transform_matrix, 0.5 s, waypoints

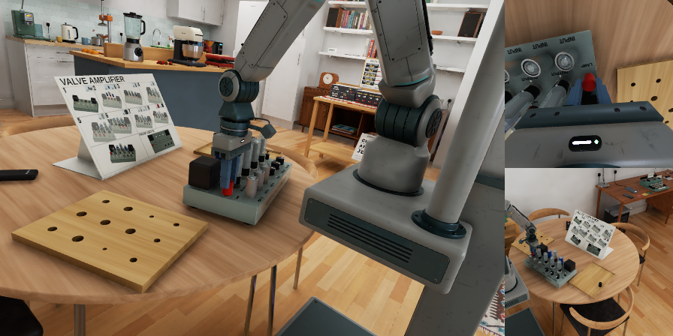R 352 253 828, 0 0 -100, -25 97 0, 25. Base. Camera -99 772 1128, 56 -75 -35, -77 -63 13
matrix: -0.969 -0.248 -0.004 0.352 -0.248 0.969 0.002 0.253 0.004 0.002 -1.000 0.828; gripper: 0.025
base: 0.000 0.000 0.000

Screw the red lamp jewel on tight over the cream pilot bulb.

matrix: -0.968 -0.252 -0.004 0.352 -0.252 0.968 0.001 0.253 0.004 0.002 -1.000 0.828; gripper: 0.038
